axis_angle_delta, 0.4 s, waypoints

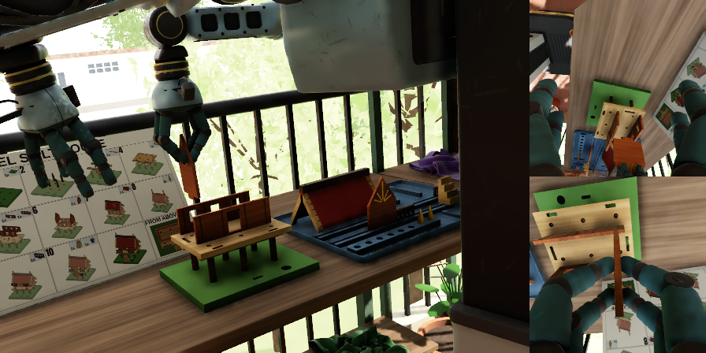R 469 57 242, -2 0 -100, 30 95 -1, 0, tips 18 -8 130, 19 8 130, -19 9 131, -19 -8 131. L 424 278 257, 2 -21 -98, 100 7 0, 112, tips 19 66 131, 19 -66 131, -19 -66 131, -19 66 131. Base. Camera -298 556 398, 73 -65 -23, -68 -73 -11

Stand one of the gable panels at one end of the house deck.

right position: 1.1 2.4 -6.3; rotation: 0.07 -0.12 0.99 6.9; gripper: 0.1; thumb: 0.0 1.2 -0.6; index: 0.0 -2.1 -1.2; middle: 0.0 -2.2 -1.3; ring: 0.0 2.3 -1.3
left position: 0.0 -0.1 0.0; rotation: -0.13 0.08 0.99 0.4; gripper: 11.1; index: 0.0 0.1 0.0; middle: 0.0 0.1 0.0; ring: 0.0 0.1 0.0
base: 0.0 0.0 0.0
